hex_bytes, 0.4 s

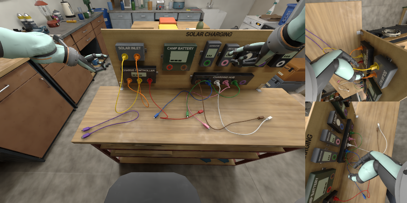R 283 174 351, -53 45 72, 64 77 -1, 10, tips 13 23 104, 13 56 105, 5 36 63. L -207 231 438, 79 1 61, -1 -100 3, 10, tips 13 -24 104, 13 -56 105, 5 -36 62. Base. Head 0 42. Camera 504, 0 76 65, 100 0 0

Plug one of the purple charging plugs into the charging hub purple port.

800800800800800800DF180080080080080080080080080077C81285D7AB7817DADE6800800800800800800800800800800800800800800
